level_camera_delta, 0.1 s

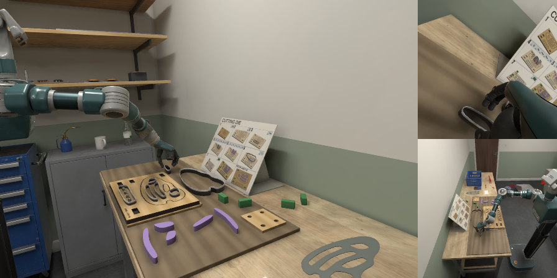R -228 365 1258, 1 100 -1, 93 -1 36, 40, tips 15 19 124, 23 74 125, 7 75 125, -10 41 66, -21 40 59. Base. Camera 416, -1 19 98, 100 5 0

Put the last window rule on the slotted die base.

R498506499500499500498t500502500i500499500m500498500r500500500l500500500 B500500500
